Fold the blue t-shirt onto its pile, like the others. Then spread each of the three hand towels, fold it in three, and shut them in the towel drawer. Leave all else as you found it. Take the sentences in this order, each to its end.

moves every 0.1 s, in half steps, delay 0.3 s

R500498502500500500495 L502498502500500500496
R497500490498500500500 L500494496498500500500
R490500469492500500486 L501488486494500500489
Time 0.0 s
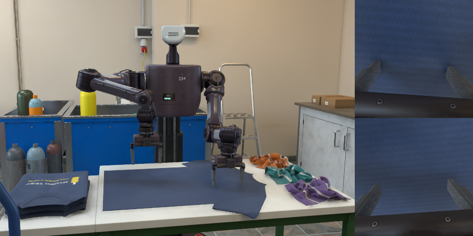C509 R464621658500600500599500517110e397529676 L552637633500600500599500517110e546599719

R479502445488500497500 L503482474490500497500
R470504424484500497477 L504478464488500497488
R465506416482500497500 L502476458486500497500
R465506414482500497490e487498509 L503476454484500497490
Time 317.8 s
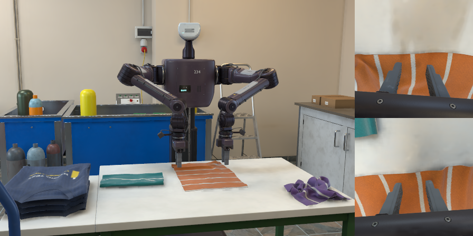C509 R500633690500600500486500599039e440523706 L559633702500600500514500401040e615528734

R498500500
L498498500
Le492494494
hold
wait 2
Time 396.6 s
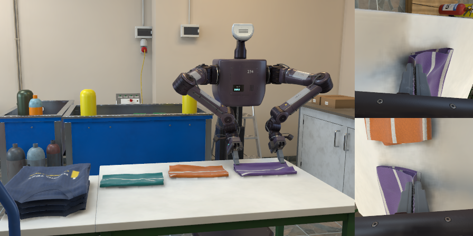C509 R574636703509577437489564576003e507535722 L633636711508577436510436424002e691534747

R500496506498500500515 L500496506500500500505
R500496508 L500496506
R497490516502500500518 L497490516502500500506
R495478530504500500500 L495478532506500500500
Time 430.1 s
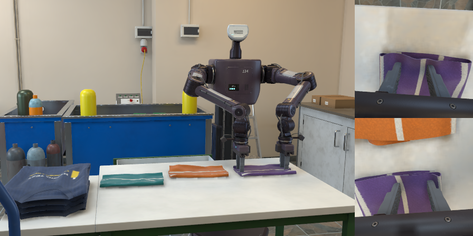C509 R576640695500600499487501599043e520539732 L632640701500600499513499401041e672534753

hold
hold
hold
R500504502500500500496 L500504502500500500496
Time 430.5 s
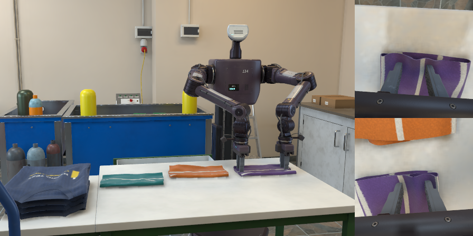C509 R576640695500600499487501599035e520539732 L632640701500600499513499401036e672534753

R500504500 L500504500
R500504498500500500490 L502504498500500500494
R500504496498500498490 L502504496
R500504496498500498490 L502504496500500500496
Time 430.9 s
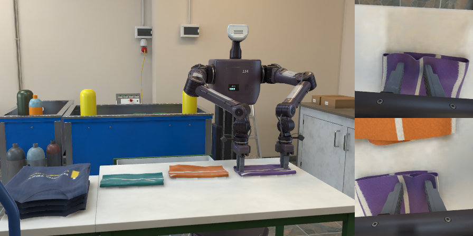C509 R576640695500600499487501599035e520539732 L632640701500600499513499401032e672534753

R500504496500500500497
R500504496500500500490 L502504498500500500494
R500504496 L502504496
R498504496498500500497 L502504496500500500496
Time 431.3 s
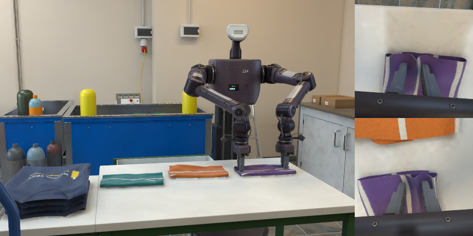C509 R577640694500600499487501599023e521539732 L632640700501600499512499401023e671534753

R498504496 L500504496
R498504496500500500496 L500504498498500500495
R500504496 L502504496
R500504496498502500497 L502504496498500500497
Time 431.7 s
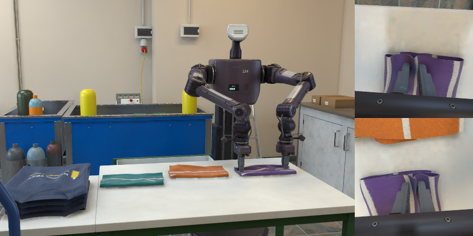C509 R577640692500600498487502599014e521539731 L633640699501600499512499401014e670534753

R500504498
R500504498498500500500 L500504498
R500504498498500500495
hold
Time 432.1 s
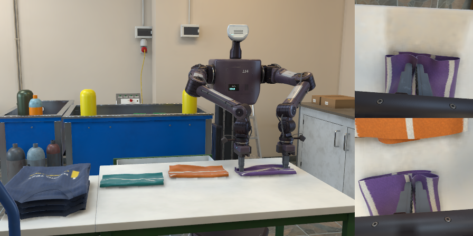C509 R577640691500600498488502599005e522539731 L633640698501600498512497401006e670534753

R498504502500500500500 L502504502500500500490
hold
hold
hold
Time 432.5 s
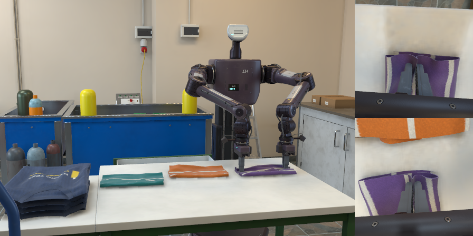C509 R577640691500600497488503599003e522539731 L633640697501600497512497401005e670534752

R498502502
R498496502 L502498502
R498488500502500500500 L502488502
R500478500 L502478500502500502500
R500470500502500500500 L500470500
R498466502 L500466502502500500500
R498468502502500500500 L502468504
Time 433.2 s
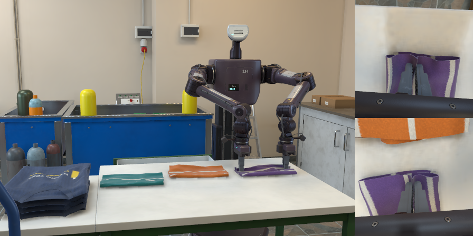C509 R577638690500600498487502599003e521538731 L633638697501600498512498401005e671533753

R500476500 L500476502502500500500
R500484500 L500486502
hold
hold
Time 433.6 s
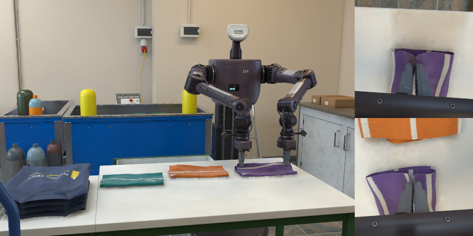C509 R577632690500600499487501599003e521535731 L633632697500600499512499401005e671530753

L500498502
hold
hold
hold
hold
R498500502
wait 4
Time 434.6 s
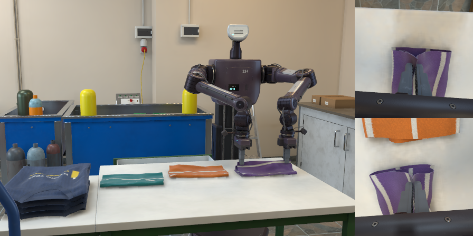C509 R577631690500600500487500599003e520535731 L633631697500600500512500401005e671529753

hold
R500504504 L500504504
R500512504 L500512504
R500520502 L500520502
R500524502 L500524502
R500526502 L500528504
R500526504 L500526504
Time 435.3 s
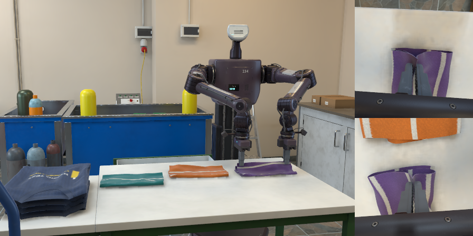C509 R577634690500600500487500599003e521536731 L633633697500600500512500401005e671531753

R500518504 L500518502
R500510502500500500510 L500514504500498500510
R500506504500500500508 L500508504500498500505
R500502506500500500516 L502502506500500500513e490498494
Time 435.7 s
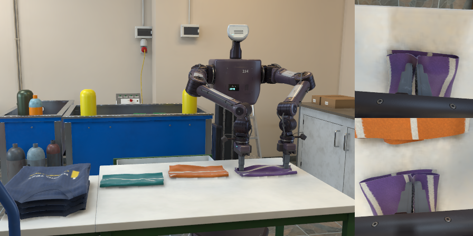C509 R577639690500600500487500599003e522539731 L633639697500600500512500401005e669534752

R500500508 L502502508
R498500510500500500514 L500502510500500500521
R498502512 L500502512
R498502510500500500524 L500502512500500500508
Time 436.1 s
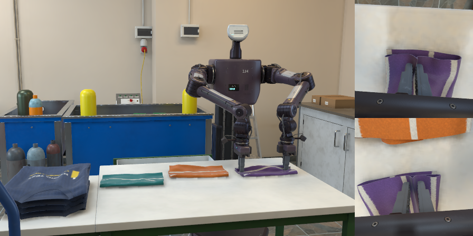C509 R577640691500600500487500599011e522540731 L633639697500600500513500401015e669534752

R500500512 L500502512
R500500512500500502507 L500502512502500500508
R498500512 L499502514
R498500512 L499502514
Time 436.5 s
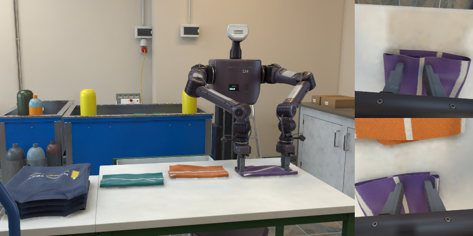C509 R577640693500600500487501599034e521540732 L633639699500600499513499401033e670533753

R498500512 L499502514
R498498510 L500500512
R498486506e502488498 L500486508
R500470504500498500504 L500472506500498500503
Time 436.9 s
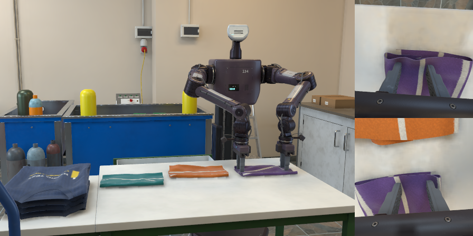C509 R576640694500600499487500599041e520540732 L632639701500600500513500401041e672533753

R500464502500490500500 L500466504500490500500
R500468504502480500500 L500468506500480500504
R498478504500472500500 L502478506500472500500
R496488502500466500500 L504488506500466500500
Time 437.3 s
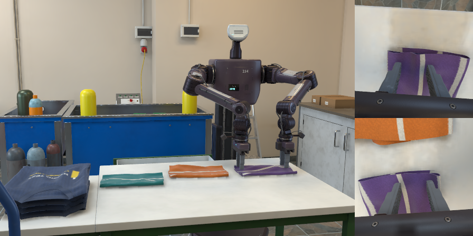C509 R576635695500600500484500599043e519536731 L632635702500600500516500401041e673531754

R496494504500462500500 L504492506500462500500
R496492504500462500500 L504494506500462500500
R496494504500464500500 L504494508500464500500
R496496506500464500503 L504494508500464500500
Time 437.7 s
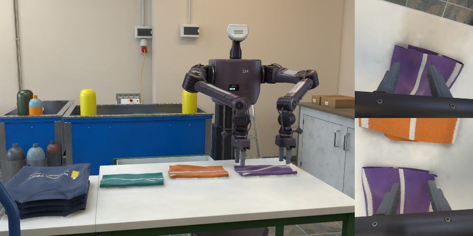C509 R576632695500600500460500592045e518533731 L633632702500600500540500408045e676531755

R496496506500462500500 L504496506500462500503
R496496504500462500500 L502498506500462500500
R496498504500464500500 L502498506500464500500
R498498506500464500500 L502498504500464500500e496504498
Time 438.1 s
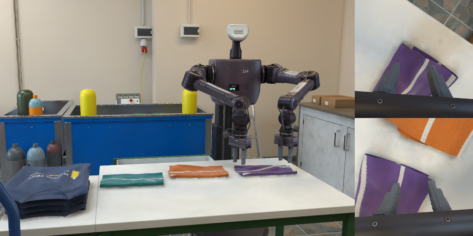C509 R575631696500600500436500577045e517531731 L634631704500600500564500423045e678533756

R498498506500462498500 L500498504500462500500
R498498504500462500500e510486498 L498498502500462500500
R498498502500464500500 L500500502500464500500
R500500502500464500500 L500500502500464500500
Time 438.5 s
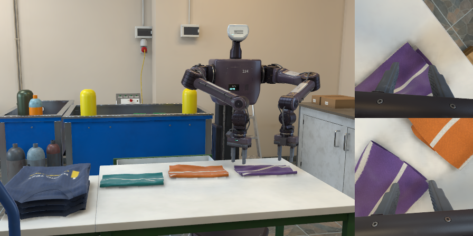C509 R574631697500600500417500555048e517529731 L634631704500600500583500445048e679534757

R498502504500464500500 L500500504500464500500
R500500504500464500500 L500500504500464500500
R500500504500464500500 L500502504500464500500
R498500504500462500500 L500500502500462500500
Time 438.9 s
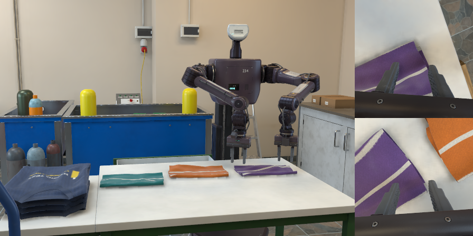C509 R574631697500600500405500530048e518527731 L634631704500600500595500470048e679536757

R498502504500462500500 L500502502500462500500
R500502502500466500500 L500502504500466500500
R500502502500474500500 L500502502500474500500
R500500502498484498500 L500500502500484500500
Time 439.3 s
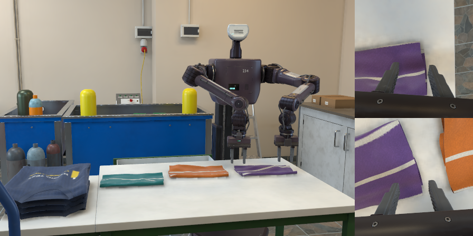C509 R574632697500600500400500502048e519525731 L634631704500600500600500499048e679538758

R500498504498492498500 L500500502500492500500
R498498504500498500500
hold
R500500502
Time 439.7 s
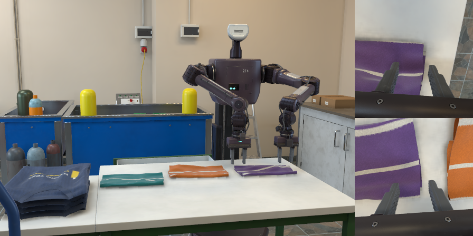C509 R574632697500600500401500487048e519524731 L634632704500600500599500513048e679540758

R502502502 L500500504
R504516506500500494500 L500514508498500506500
R506528508500500490500 L500528510498500510500
R502526506500500492500 L502526508500500508500
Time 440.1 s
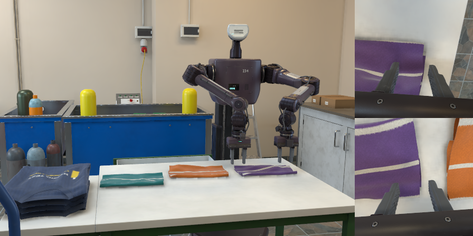C509 R574632697500600500401500488048e519525731 L634632704500600500599500513048e679540758

R500516504 L500518504
R500514502 L500516502
R500516502 L500516502
R500514502 L500512502e490504494
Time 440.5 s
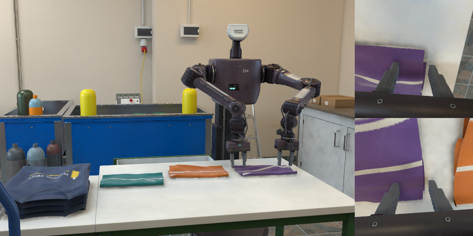C509 R575638698505600500401505488048e517528731 L634638705495600500599505513048e681543760

R500508502500500500495e512504498 L500508502498500500494e492496492
R500504502 L498504502e494500496
R500504502500500500491 L498504502500500500490
R502504502 L496504502
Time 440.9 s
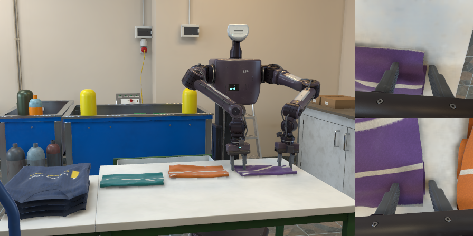C509 R575640698505600500401505487048e518529731 L634640705495600499599505513048e681543760

R502504502500500498495 L496504502500500500494
R504504504 L496504502500500502500
R502504504500500500494 L498504502500500502496
R504504504502500500500 L496504502
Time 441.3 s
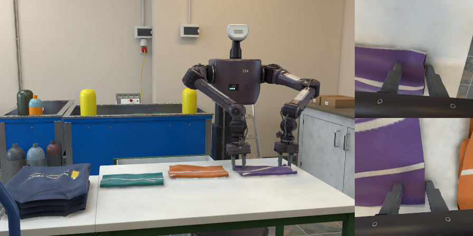C509 R576640698506600500401506487035e519529731 L633640705494600499599506512033e680543759

R504504504502500498495 L496504502500500500495
R504504504 L494504502
R502504504500500498495 L496504502500500502496
R504504504 L494504502
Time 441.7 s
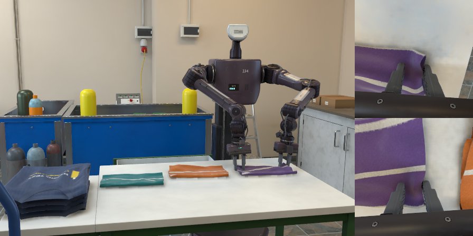C509 R577640698508600501401508487025e519530731 L632640705493600499599507512025e680544759

R504504504500500498495 L496504502500500502495
R504504504 L496504502500500502500
R502504504500500498496 L498504502500498502496
R504504504500500496500 L496504502500500504500
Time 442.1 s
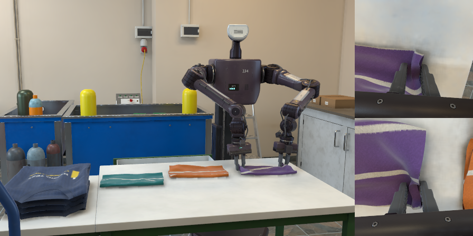C509 R578640698509600501401509487017e518530731 L631640705491600499599509512016e680544760

R504504504502500494496 L496504502500500506495
R504504504502500494500 L494504504500500506500
R504504502500500494494 L494504504500500506494
R506504502500500494500 L494504504500500506494
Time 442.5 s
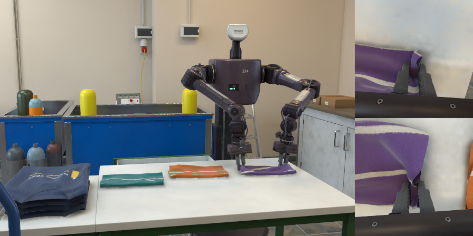C509 R579640698513599501402513487012e517530731 L631640705488599498598512512012e681544760

R504504502500500494495 L496504502500500506500
R506504504500500496495
R506504504500500498495
L500504502500500500490
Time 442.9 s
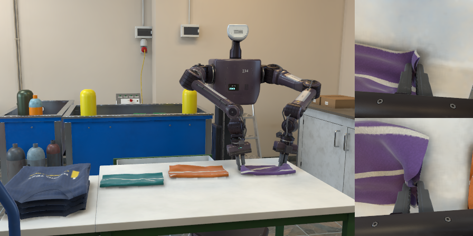C509 R579640698516599502402516488011e515531732 L630640705483599498598517512006e683545761

hold
hold
hold
hold
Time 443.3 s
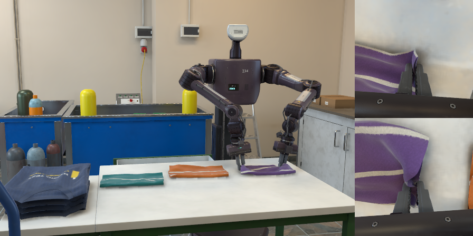C509 R579640698516599502402516488011e515531732 L629640705483598498598517512005e683545762

L500502504
R506498502 L500498502
R504492502 L500490502
R500482500 L502480500
R500472500 L502472500
R500468498 L500470500
R498472498 L500472500
R498480500 L500478498
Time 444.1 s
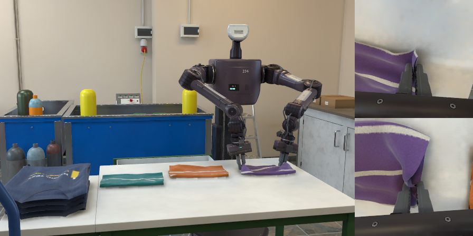C509 R580638698517598502402517487011e514529732 L630637704483599498598517512004e684544762

R500486500 L500486498
L500494502
hold
hold
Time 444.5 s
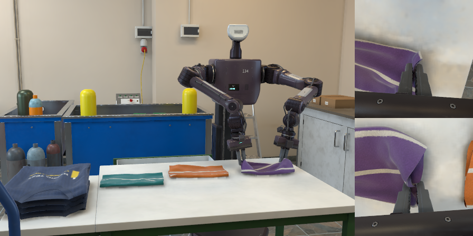C509 R579632697517598502402517487011e513527732 L630632703483598498598517512004e684542761

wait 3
R498486502 L500488502
R498474504 L502474504
R498462506 L502460506
R496454510 L500454510e506474498
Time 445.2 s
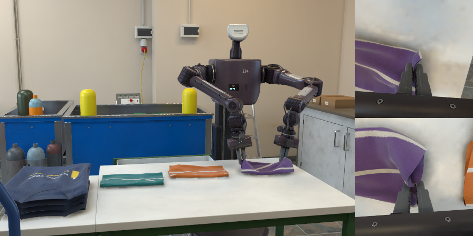C509 R579632697517599502402517487011e512526732 L630632704483599498598517512004e684541762

R493452514e490472504 L499452514e508466498
R493456520 L497456520e508466500
R493464528 L497464530e514476509
R492474538502500500500 L494474542e516488511
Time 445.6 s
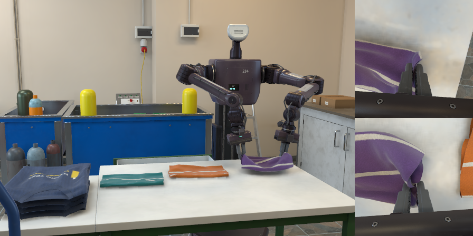C509 R579623698517598502402517487011e509521733 L630623705483599498598517512004e687536762

R494480542 L492480546e519492517
R492486544 L492486548e517488515
R492490544 L492490548e514482511
R494494544 L490492548e512490510
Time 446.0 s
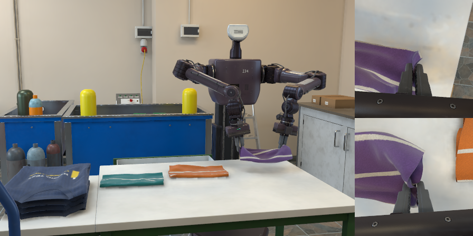C509 R577616705517598502402517488011e504517735 L629616712483599498598517512004e692532766

R495496534 L493496536e508498506
R497498522 L497500522
R498500510 L500500512
hold
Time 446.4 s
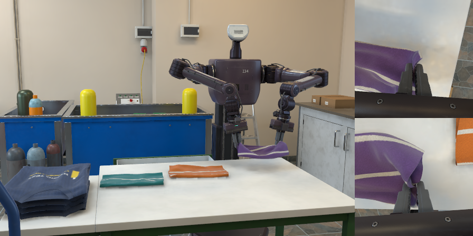C509 R576614714517598502402517488011e500517737 L627614722483599498598517512004e695529768

hold
hold
hold
hold
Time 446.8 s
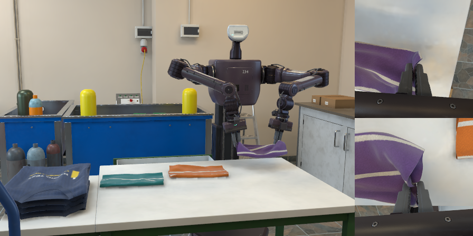C509 R576615715517598503402517488011e500517738 L627614723483598498598517513004e696530769

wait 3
B499498500
B496493500
B492486500
B488479501
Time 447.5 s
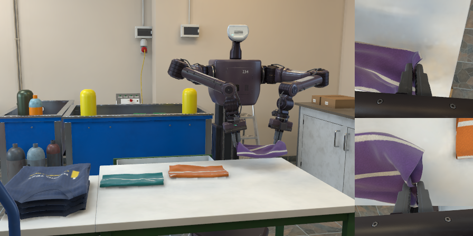C509 R576615715517598503402517488011e499517738 L627614723483598498598517512004e695530769

B483472501
B479465501
B476460501
B473455501
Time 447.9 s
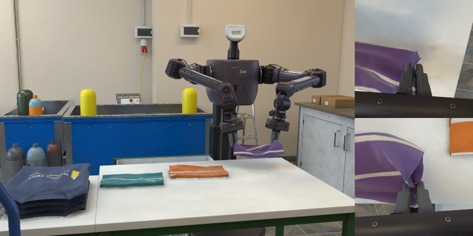C509 R569615718517599503402517487011e490517741 L620615726483598498598518513004e686530773

B471450501
R498498502 B469446501
B467444501
B465442501
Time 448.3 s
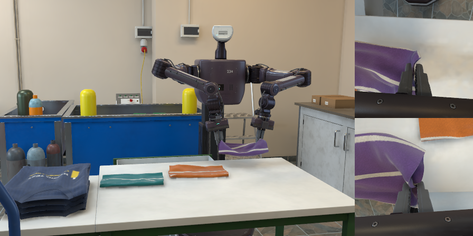C509 R549615726517599503402517487011e469517749 L600614734483598498598517513004e665530782

B464440501
B465440501
B465441502
B466443502
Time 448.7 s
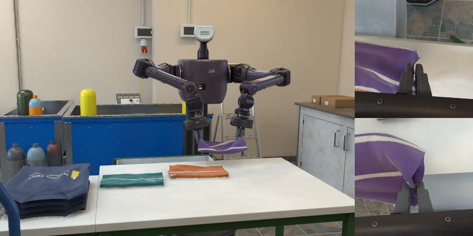C509 R522614737517598503402517487011e442517760 L573614745483598498598517513004e638530793

B468445501
B470449501
B472453501
B475458501
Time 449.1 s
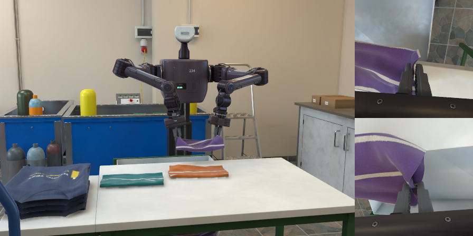C509 R494614748517598503402517486011e415517770 L546614756483599498598517514004e610530804

B478463501
B482469501
B486475500
B490483500
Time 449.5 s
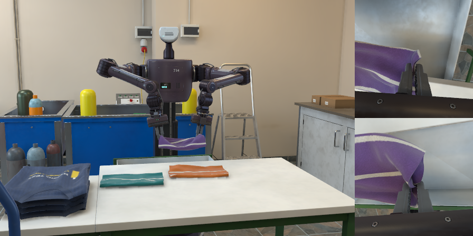C509 R473614756517598503403518486011e395517778 L524614765483599498598517514004e590530812

B494490500
hold
hold
hold
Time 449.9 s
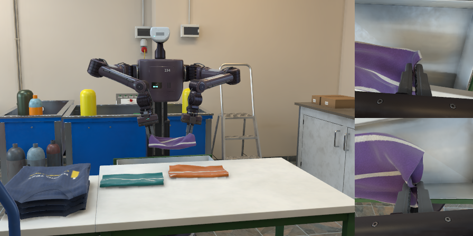C509 R462615760517598503403518486011e386517781 L513614769483599498598517514004e581530816

hold
hold
hold
hold
